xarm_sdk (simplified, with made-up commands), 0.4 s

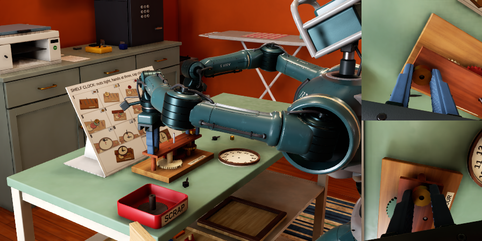R 520 -103 92, 0 0 -100, -96 -27 0, 23. L 551 103 93, 0 0 -100, 11 -99 0, 24. Base. Camera -140 1253 604, 44 -85 -30, -89 -46 0
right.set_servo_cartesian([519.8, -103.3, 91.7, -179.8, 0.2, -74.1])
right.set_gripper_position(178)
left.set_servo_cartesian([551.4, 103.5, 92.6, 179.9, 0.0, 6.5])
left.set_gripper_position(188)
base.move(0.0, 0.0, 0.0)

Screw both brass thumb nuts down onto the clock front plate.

right.set_servo_cartesian([519.6, -104.6, 91.7, -180.2, -0.2, -124.6])
right.set_gripper_position(3)
left.set_servo_cartesian([550.5, 103.2, 92.6, 179.9, -0.1, -44.1])
left.set_gripper_position(0)
base.move(0.1, 0.0, 0.0)
